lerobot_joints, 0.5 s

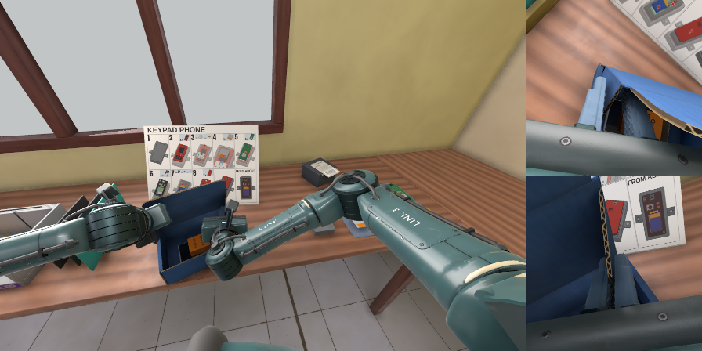R joints 76 13 -111 102 -1 -92 116, 535 -8 120, 96 -5 -29, -8 -99 -8, 4. L joints 79 47 -91 124 35 -85 99, 496 177 158, 68 11 -72, 27 -96 11, 19. Torso joints 416. Base. Head -14 35. Camera 113 -22 540, 79 -20 -58, -25 -97 0
{"right_j1.pos": 75.6, "right_j2.pos": 12.6, "right_j3.pos": -110.9, "right_j4.pos": 102.0, "right_j5.pos": -1.2, "right_j6.pos": -91.9, "right_j7.pos": 116.3, "right_grip.pos": 4, "left_j1.pos": 79.1, "left_j2.pos": 47.2, "left_j3.pos": -91.0, "left_j4.pos": 124.4, "left_j5.pos": 35.0, "left_j6.pos": -85.4, "left_j7.pos": 99.1, "left_grip.pos": 18, "t1.pos": 415.8, "forward.pos": 0.0, "left.pos": 0.0, "turn_left.pos": 0.0, "pan.pos": -14.3, "tilt.pos": 35.5}

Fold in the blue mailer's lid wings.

{"right_j1.pos": 71.8, "right_j2.pos": 9.8, "right_j3.pos": -116.8, "right_j4.pos": 98.5, "right_j5.pos": -13.9, "right_j6.pos": -95.8, "right_j7.pos": 122.2, "right_grip.pos": 4, "left_j1.pos": 75.2, "left_j2.pos": 45.0, "left_j3.pos": -98.7, "left_j4.pos": 127.2, "left_j5.pos": 17.1, "left_j6.pos": -89.1, "left_j7.pos": 106.8, "left_grip.pos": 17, "t1.pos": 416.0, "forward.pos": 0.2, "left.pos": 0.0, "turn_left.pos": 0.0, "pan.pos": -14.3, "tilt.pos": 35.5}
